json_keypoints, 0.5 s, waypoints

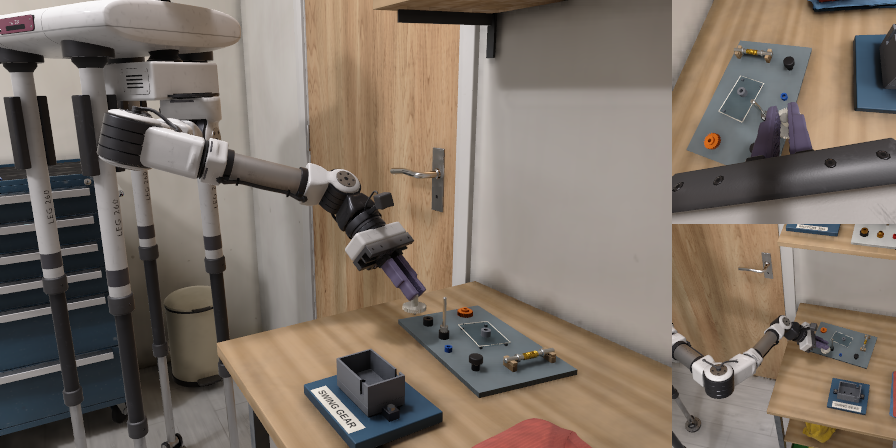R 843 -131 97, 74 -20 -64, -25 -97 1, 11. Base. Camera 1163 -903 428, -50 83 -25, 86 51 -3
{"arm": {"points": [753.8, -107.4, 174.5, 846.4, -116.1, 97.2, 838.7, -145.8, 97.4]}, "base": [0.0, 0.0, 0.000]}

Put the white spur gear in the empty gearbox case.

{"arm": {"points": [759.4, -282.0, 211.1, 849.6, -304.7, 134.2, 839.8, -329.4, 134.5]}, "base": [0.0, -0.2, 0.000]}
